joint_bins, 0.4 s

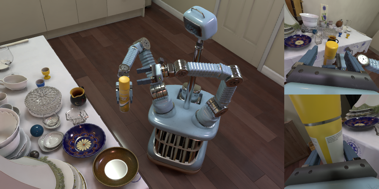R joints -27 -39 -34 130 34 21 103, 418 -316 816, 90 40 -18, 41 -91 0, 65. L joints -41 16 21 85 0 24 165, 374 -248 979, 35 -90 -26, -93 -36 0, 85. Torso joints 183. Camera 1410 99 1855, -70 -22 -68, -33 94 4

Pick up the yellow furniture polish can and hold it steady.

128 128 127 127 128 130 127 148 128 128 128 128 128 128 128 231 128
